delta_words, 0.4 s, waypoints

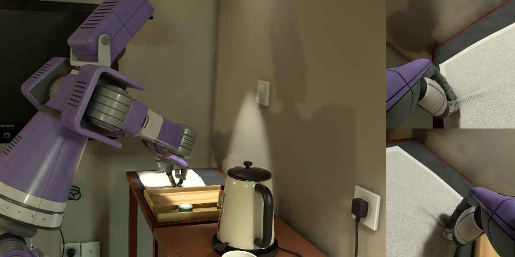R -45 515 1612, 0 100 1, 94 0 33, 0, tips 16 39 123, 17 55 124, 6 45 63, -10 43 56. L -104 516 1813, 0 100 0, -91 0 -41, 0, tips 17 -37 123, 18 -53 124, 7 -45 63, -10 -42 56. Base. Camera 531, 1 18 98, 100 -4 0

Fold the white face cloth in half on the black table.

R left 1 up 2 near 1 tipaway 0t502516494i502486494m500500500r500499501 L left 2 up 2 near 1 tipaway 0t500483494i501513494m500500500r500500500 B500500500
